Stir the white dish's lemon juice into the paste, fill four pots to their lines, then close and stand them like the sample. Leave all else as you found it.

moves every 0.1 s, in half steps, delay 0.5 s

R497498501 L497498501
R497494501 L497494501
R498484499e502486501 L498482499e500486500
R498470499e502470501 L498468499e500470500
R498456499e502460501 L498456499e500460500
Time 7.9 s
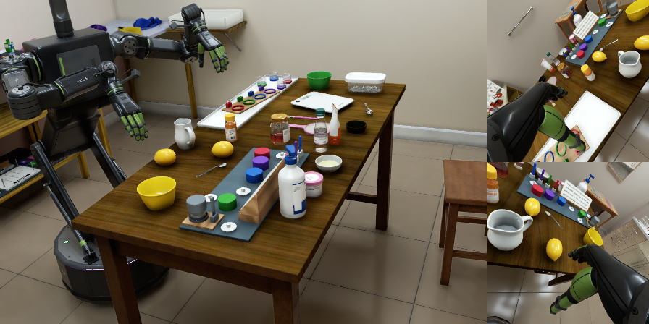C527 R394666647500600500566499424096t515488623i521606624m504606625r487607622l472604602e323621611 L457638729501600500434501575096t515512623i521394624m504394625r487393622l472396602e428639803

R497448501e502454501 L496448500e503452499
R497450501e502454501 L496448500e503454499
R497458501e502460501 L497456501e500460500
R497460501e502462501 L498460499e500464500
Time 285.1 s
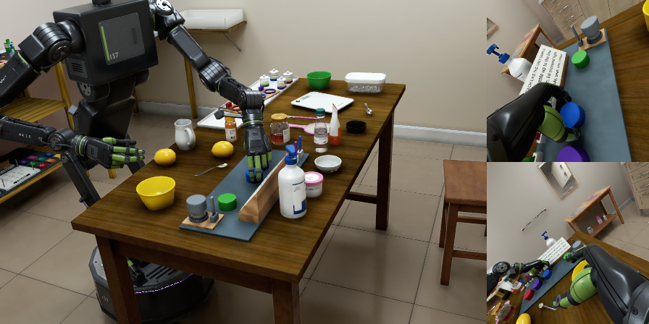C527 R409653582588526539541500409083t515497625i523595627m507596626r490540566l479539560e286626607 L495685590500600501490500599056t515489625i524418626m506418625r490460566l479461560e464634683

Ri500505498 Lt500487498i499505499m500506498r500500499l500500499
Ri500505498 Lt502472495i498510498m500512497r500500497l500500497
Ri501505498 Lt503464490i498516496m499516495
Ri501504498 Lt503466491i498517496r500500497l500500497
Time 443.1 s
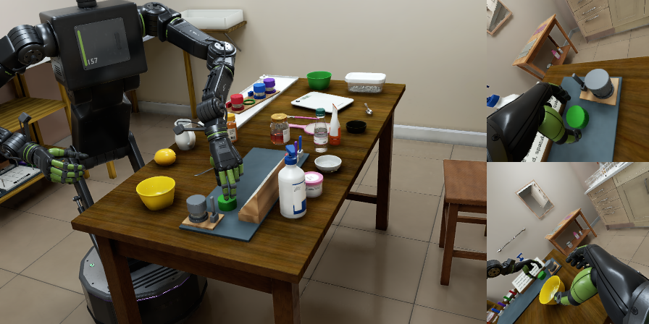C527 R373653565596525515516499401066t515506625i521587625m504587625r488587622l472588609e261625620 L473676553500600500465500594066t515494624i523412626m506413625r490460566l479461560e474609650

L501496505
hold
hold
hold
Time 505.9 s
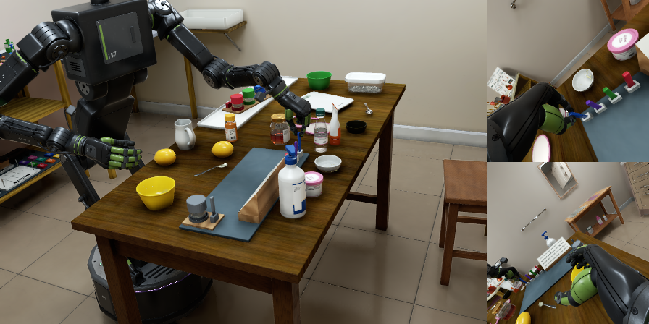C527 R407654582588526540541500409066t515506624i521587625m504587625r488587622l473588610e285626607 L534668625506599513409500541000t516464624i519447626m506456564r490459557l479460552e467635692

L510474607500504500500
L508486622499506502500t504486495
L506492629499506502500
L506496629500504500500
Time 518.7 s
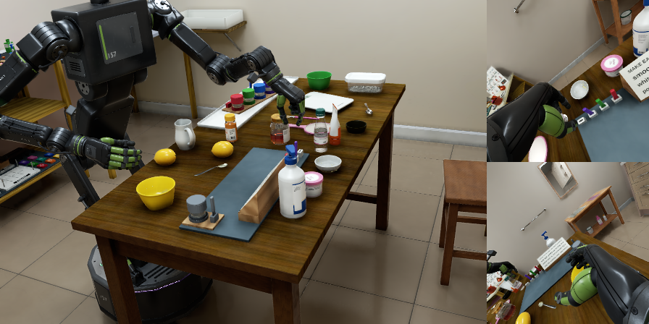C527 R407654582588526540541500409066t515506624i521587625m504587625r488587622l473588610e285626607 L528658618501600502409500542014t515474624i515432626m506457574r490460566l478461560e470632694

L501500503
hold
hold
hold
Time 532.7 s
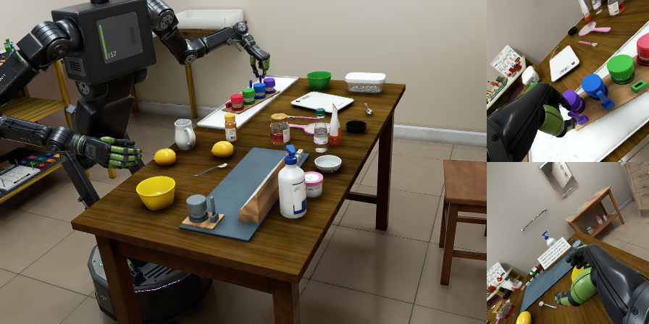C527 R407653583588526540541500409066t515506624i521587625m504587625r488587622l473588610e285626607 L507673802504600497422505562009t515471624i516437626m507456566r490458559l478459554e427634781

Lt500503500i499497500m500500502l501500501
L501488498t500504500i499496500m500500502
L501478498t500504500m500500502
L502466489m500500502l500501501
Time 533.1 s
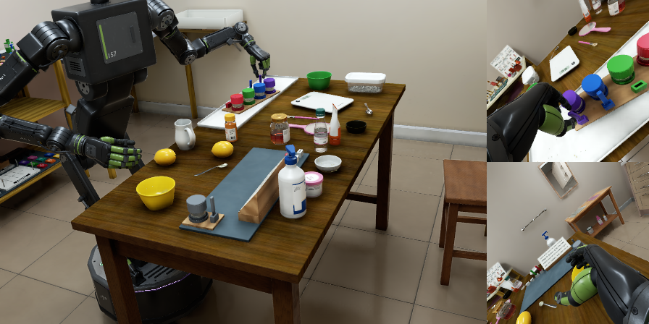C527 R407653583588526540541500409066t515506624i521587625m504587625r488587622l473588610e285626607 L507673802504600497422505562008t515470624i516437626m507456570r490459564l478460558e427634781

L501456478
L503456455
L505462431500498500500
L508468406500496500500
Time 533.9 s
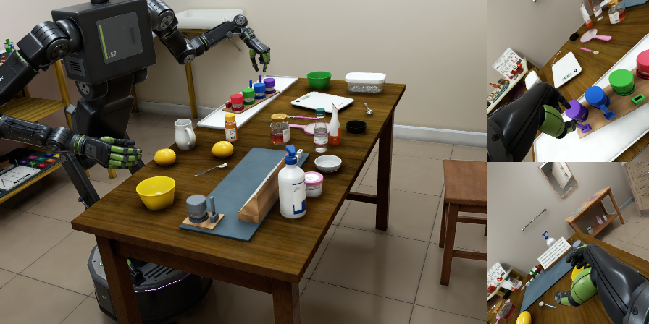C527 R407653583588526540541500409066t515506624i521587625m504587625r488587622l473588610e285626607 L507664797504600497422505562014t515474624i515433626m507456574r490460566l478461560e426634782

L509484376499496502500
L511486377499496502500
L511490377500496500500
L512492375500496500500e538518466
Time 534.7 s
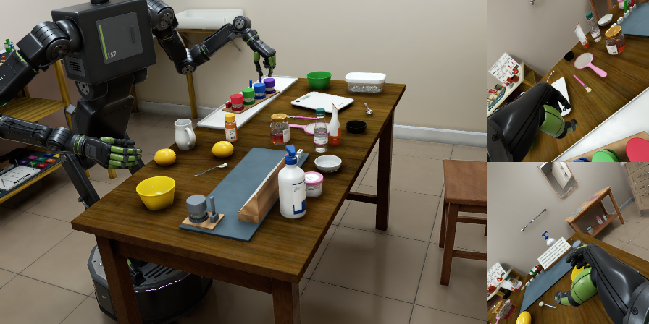C527 R407653583588526540541500409066t515506624i521587625m504587625r488587622l473588610e285626607 L512655745502600499418503557014t515474624i515433626m507456574r490460566l478461560e427643772

L511496377500496500500
L508496378500496500500e556510426
L508496378500496500500
L509496376500496500500
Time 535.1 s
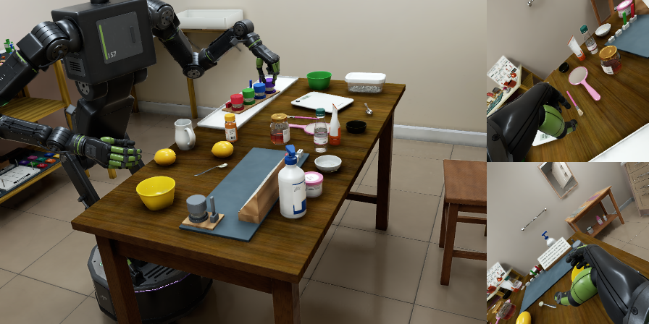C527 R407653583588526540541500409066t515506624i521587625m504587625r488587622l473588610e285626607 L514654719502600499416502554014t515474624i515433626m507456574r490460566l478461560e436646765

L510496379500496500500
L508496378500496500500
L508496378498496499500
L508498378498496499500
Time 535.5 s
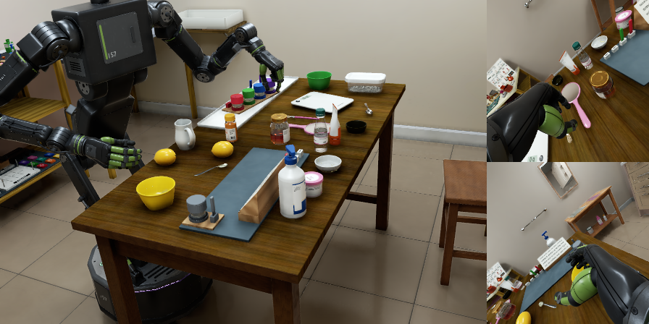C527 R407653583588526540541500409066t515506624i521587625m504587625r488587622l473588610e285626607 L516653692501600500414502551014t515474624i515433626m507456574r490460566l478461560e450647752

L510502379500496500500
L509504380500496500500
L509506380498496499500
L507510379498496499500e511464409
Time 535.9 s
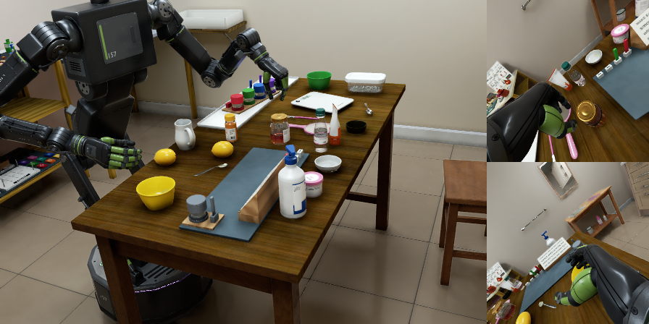C527 R407653583588526540541500409066t515506624i521587625m504587625r488587622l473588610e285626607 L519652666501600500412501548014t515474624i515433626m507456574r490460566l478461560e460647732

L507512379500496500500e527446425
L509514389499496502500e536434438
L510518402497494501500e519440435
L508526426
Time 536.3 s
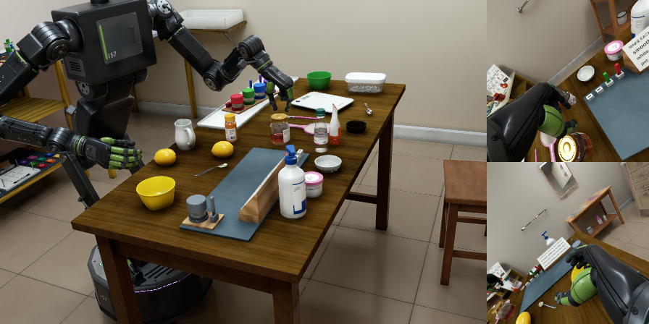C527 R407654583588526540541500409066t515506624i521587625m504587625r488587622l473588610e285626607 L521653639501600500411500546014t515474624i515433626m507456574r490460566l478461560e465643710

L503532446
L502532473
L501526491
L501516503
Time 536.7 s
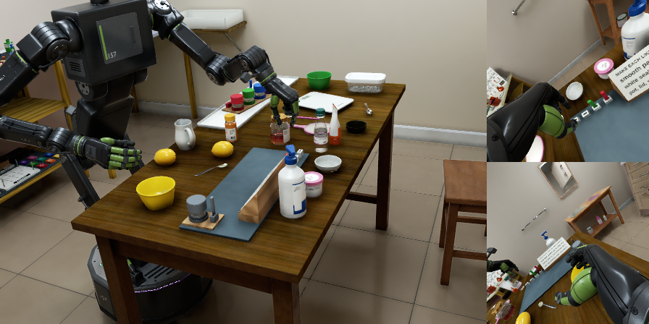C527 R407654582588526540541500409066t515506624i521587625m504587625r488587622l473588610e285626607 L523656614500600501410500543014t515474624i515433626m507456574r490460566l478461560e470632693

L500508504
L501502503500498500500
hold
hold
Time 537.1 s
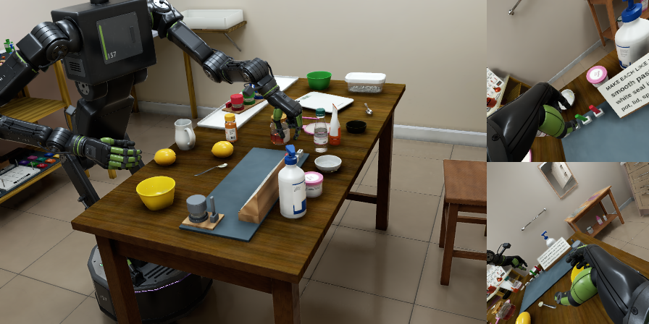C527 R407654582588526540541500409066t515506624i521587625m504587625r488587622l473588610e285626607 L524662603500600500409500542014t515474624i515433626m507456574r490460566l478461560e468626682

hold
hold
hold
L500498504
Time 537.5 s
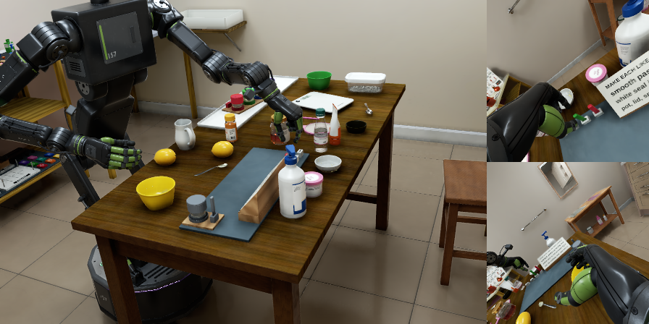C527 R407654583588526540541500409066t515506624i521587625m504587625r488587622l473588610e285626607 L524664603500600500409500541014t515474624i515433626m507456574r490460566l478461560e468626682

L498498508
L499498509
hold
hold
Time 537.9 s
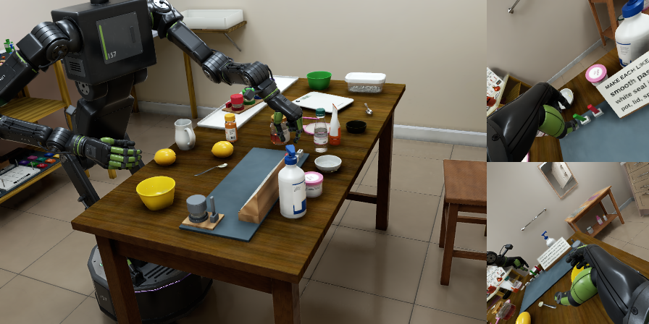C527 R407654582588526540541500409066t515506624i521587625m504587625r488587622l473588610e285626607 L524664603500600500409500541014t515474624i515433626m507456574r490460566l478461560e468626682

L499498502
hold
hold
Le485508489
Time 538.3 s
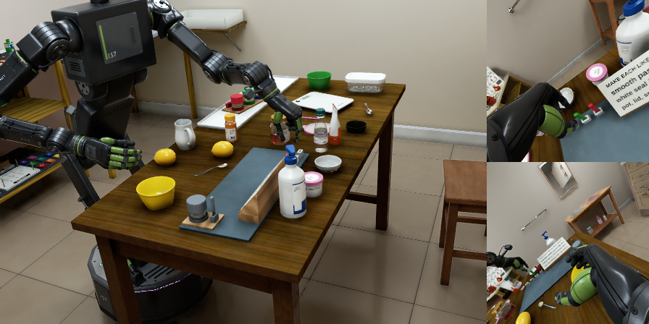C527 R407654582588526540541500409066t515506624i521587625m504587625r488587622l473588610e285626607 L524664604500600500409500541014t515474624i515433626m507456574r490460566l478461560e468627683

Le479512485
hold
hold
L501498503
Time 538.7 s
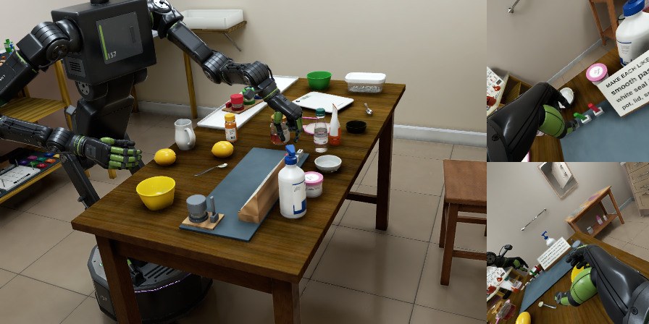C527 R407654582588526540541500409066t515506624i521587625m504587625r488587622l473588610e285626607 L524664604500600500409500541014t515474624i515433626m507456574r490460566l478461560e468627683

hold
hold
hold
hold
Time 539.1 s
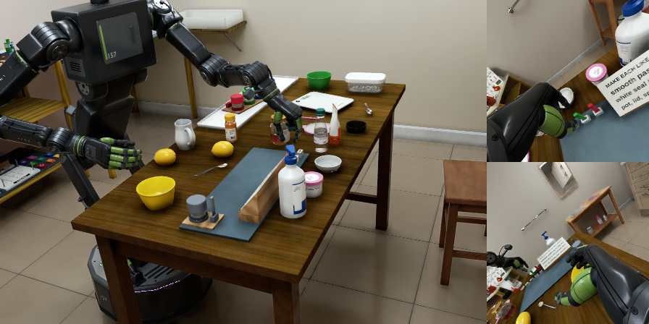C527 R407654582588526540541500409066t515506624i521587625m504587625r488587622l473588610e285626607 L524664604500600500409500541014t515474624i515433626m507456574r490460566l478461560e465629681

hold
L502502504t500499500i500501500
L505510503
L507516504
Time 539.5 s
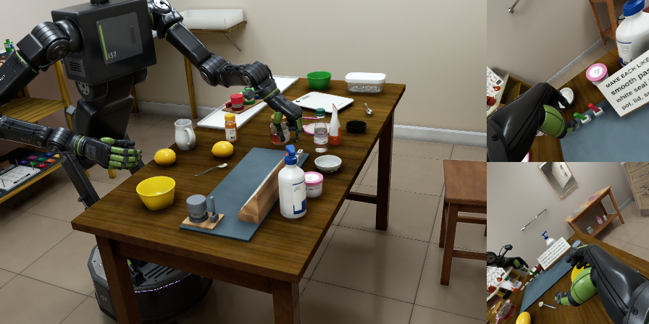C527 R407654583588526540541500409066t515506624i521587625m504587625r488587622l473588610e285626607 L524664604500600500409500541014t515474624i515433626m507456574r490460566l478461560e465628681

L504520505
L502522504
L501522503
L498520503
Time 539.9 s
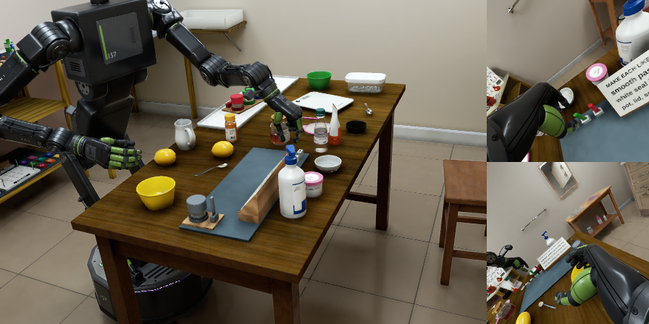C527 R407654582588526540541500409066t515506624i521587625m504587625r488587622l473588610e285626607 L524665604500600500409500541014t515473624i515433626m507456574r490460566l478461560e465628681

L498516503
hold
L499500502
hold
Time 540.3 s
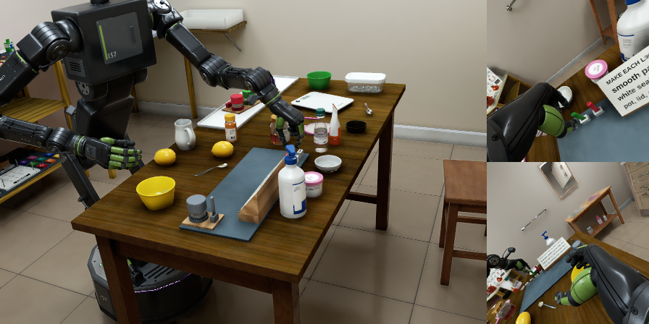C527 R407654582588526540541500409066t515506624i521587625m504587625r488587622l473588610e285626607 L525670604500600500409500541013t515473624i515434626m507456574r490460566l478461560e465629681

hold
Lt500495500i501507500
L501498503
Lt500495500i501507500
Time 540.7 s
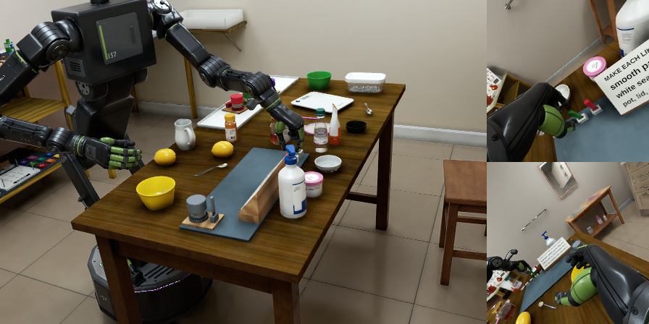C527 R407654582588526540541500409066t515506624i521587625m504587625r488587622l473588610e285626607 L525673604500600500409500541013t515473624i515434626m507456574r490460566l478461560e464630681

Lt500496500i501507500
Lt500496500i501507500
Lt500496500i501507499
hold
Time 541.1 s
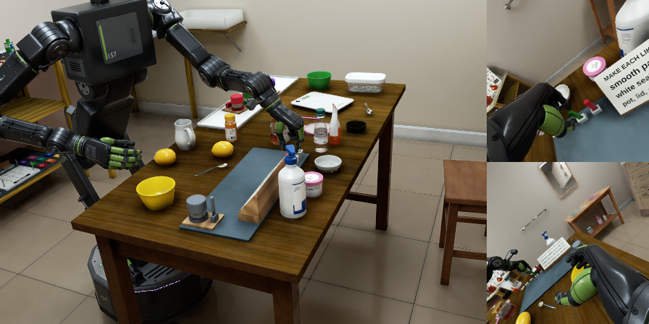C527 R407654582588526540541500409066t515506624i521587625m504587625r488587622l473588610e285626607 L525673604500600500409500541009t515470624i515437626m507456574r490460566l478461560e464630681

Lt501495498i501507497m500500499
Lt501489496i501511496m500500497r500500497l501499498
Lt501485494i502515494
Lm500500497r500500497l501499497
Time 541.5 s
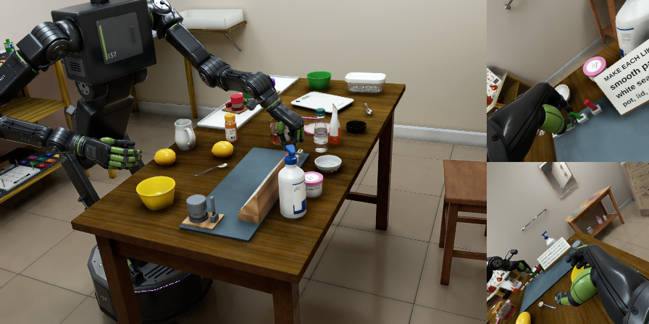C527 R407654582588526540541500409066t515506624i521587625m504587625r488587622l473588610e285626607 L525673604500600500409500541001t515466624i516444626m507456574r490460566l478461560e464630681

Lm500500497r500500497
Lm500500497l501500498
Lt502486496m500500497r500500497l500500498
hold
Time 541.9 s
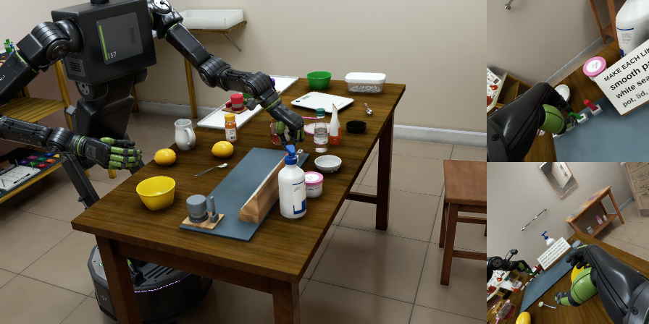C527 R407654582588526540541500409066t515506624i521587625m504587625r488587622l473588610e285626607 L525673604500600500409500541000t515465624i516447626m507456572r490460564l479461558e464630681

L499496502m500500497r500499497l500500498
L499490502
L499480502m500500497r500499497l500499498
L501468503
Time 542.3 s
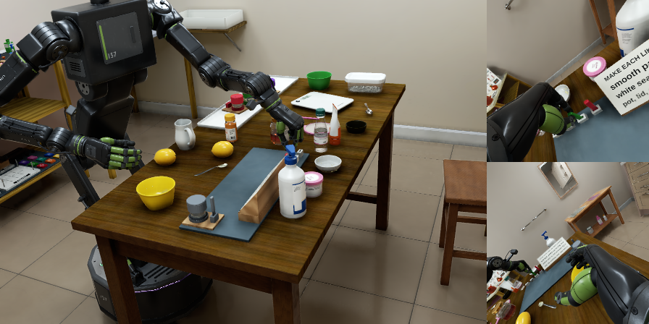C527 R407654582588526540541500409066t515506624i521587625m504587625r488587622l473588610e285626607 L525673604500600500409500541000t515464624i516447626m507456569r490460561l479460556e464630681

L500458504
L501452510m500499498r500499499l500499499
L502452520500502500500
L506454541
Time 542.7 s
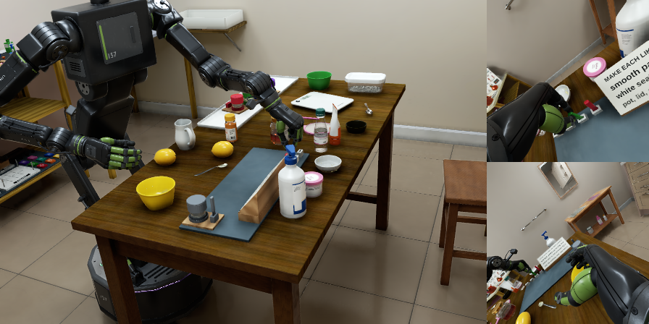C527 R407654582588526540541500409066t515506624i521587625m504587625r488587622l473588610e285626607 L525672604500600500409500541000t515464624i516447626m507456566r490459558l479460553e464630681

L511458564500502500500e524514553
L517462591500504500500e533516579
L519462611e531518594
L519464619499504502500
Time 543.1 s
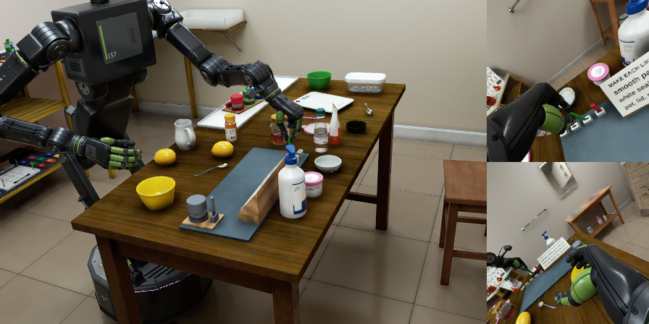C527 R407654582588526540541500409066t515506624i521587625m504587625r488587622l473588610e285626607 L525664605500600500409500541000t515464624i516447626m507456564r490458556l478459552e465629681

L519466622499506502500
L517468623500506500500
L511474624500504500500
L504480625500504500500
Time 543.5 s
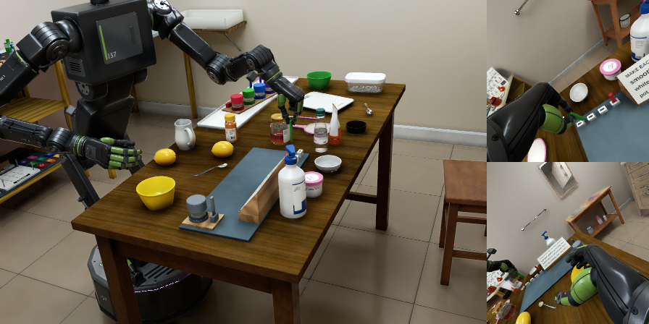C527 R407653582588526540541500409066t515506624i521587625m504587625r488587622l473588610e285626607 L528654621501600500410501543000t515464624i516447626m507455563r490458556l478458551e470631693

L497486625500506500500
L491492627
L489496627500504500500
L483496624500504500500
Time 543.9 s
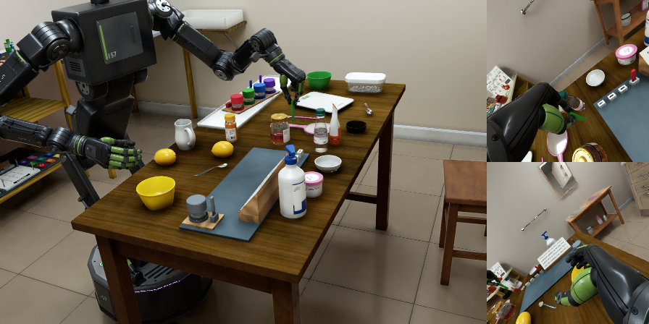C527 R407653583588526540541500409066t515506624i521587625m504587625r488587622l473588610e285626607 L531648643501600499411501546000t515464624i516447626m507455563r490458556l478458551e474635713

L475496622500504500500
L466496619500504500500e439498594
L455496617500506500500e428504581
L448496613e417510567
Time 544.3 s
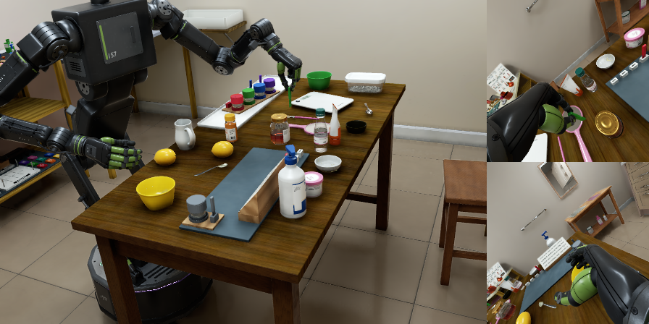C527 R408653583588526540541500409066t515506624i521587625m504587625r488587622l473588610e285626607 L531645674502600499413502549000t515464624i516447626m507455563r490458556l478458551e472636737

L440498611499504502500e409516554
L439498610499504502500
L439498610502504501500
L439498610502504501500
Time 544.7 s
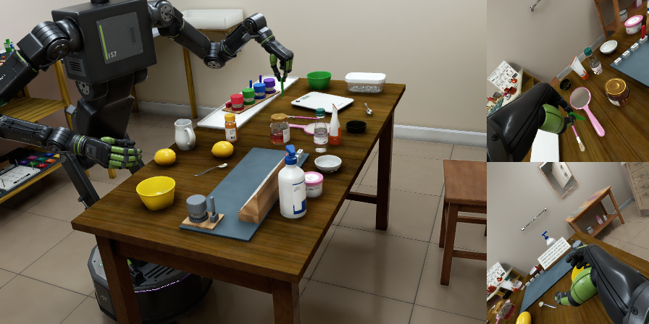C527 R408653583588526540541500409066t515506624i521587625m504587625r488587622l473588610e285626607 L525645700503600499415503552000t515464624i516447626m507455563r490458556l478458551e461635759

L439500610500504500500
L439500610499504502500
L439500610499504502500
L440508604499504502500
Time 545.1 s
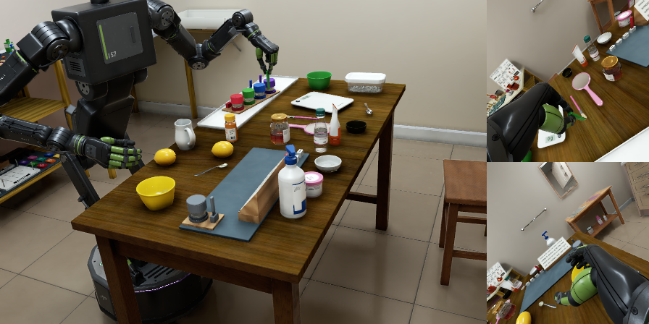C527 R407653583588526540541500409066t515506624i521587625m504587625r488587622l473588610e285626607 L512644724504600498417504555000t515464624i516447626m507455563r490458556l478458551e441638772

L443520599499504502500
L451540580500504500500e441508487
L459556562500504500500e449514477
L471568539
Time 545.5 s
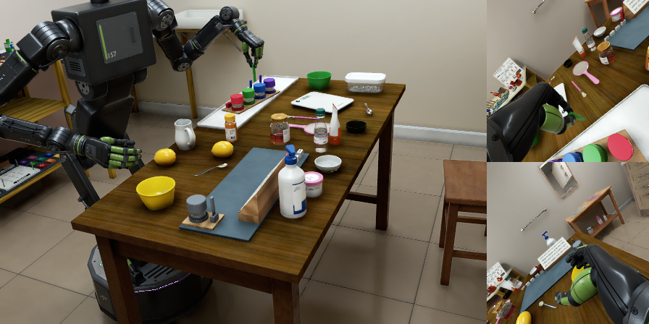C527 R407653583588526540541500409066t515506624i521587625m504587625r488587622l473588610e285626607 L499643748504600498419505558000t515464624i516447626m507455563r490458556l478458551e422640776

L484568520502502501500
L493552508
L499532502
L500516500
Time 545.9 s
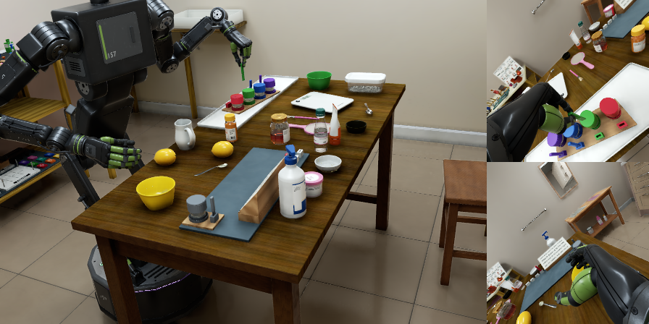C527 R407653583588526540541500409066t515506624i521587625m504587625r488587622l473588610e285626607 L487649767505600497421506561000t515464624i516447626m507455563r490458556l478458551e407640776

L501506498
hold
hold
hold
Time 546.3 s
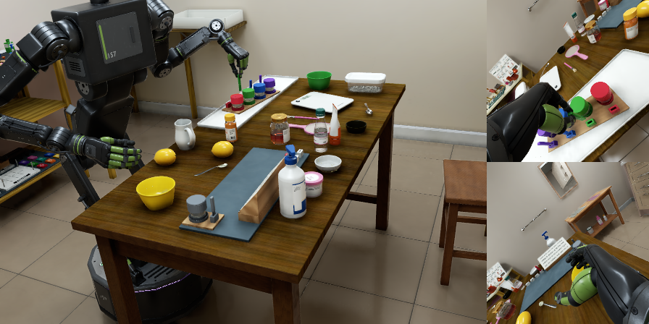C527 R407653583588526540541500409066t515506624i521587625m504587625r488587622l473588610e285626607 L484662772504600497422505562000t515464624i516447626m507455563r490458556l478458551e400643771

Lt503486495r500499500
hold
L501498494
hold
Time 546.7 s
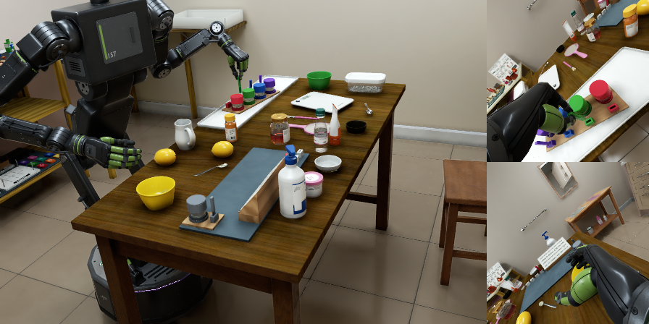C527 R407653583588526540541500409066t515506624i521587625m504587625r488587622l473588610e285626607 L484663772504600497422505562000t515464624i516447626m507455563r490458556l478458551e399644770

L502500497
hold
hold
hold
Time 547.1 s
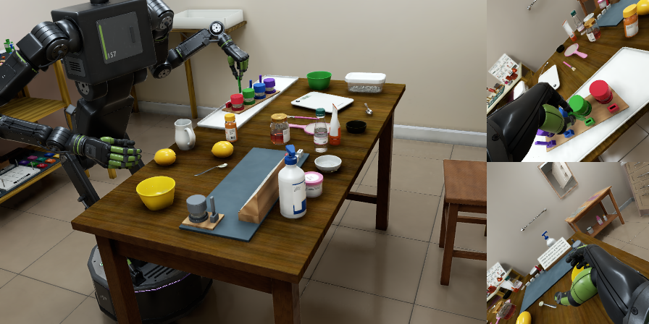C527 R407653583588526540541500409066t515506624i521587625m504587625r488587622l473588610e285626607 L484663772504600497422505562000t515464624i516447626m507455563r490457556l478458551e399644770

hold
hold
L499500497
L497504498
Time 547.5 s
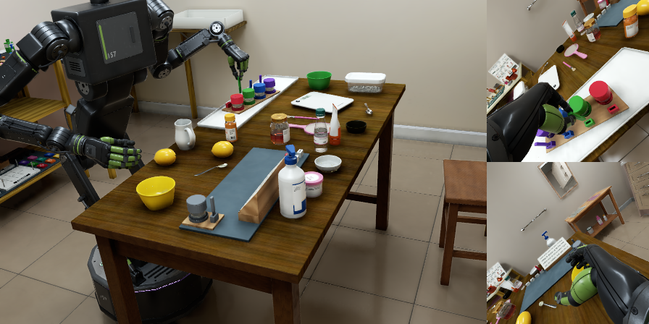C527 R407653583588526540541500409066t515506624i521587625m504587625r488587622l473588610e285626607 L484663771504600497422505562000t515464624i516447626m507455563r490457556l478458551e399644770

L493508500
L493508500
L495508501
L496508500
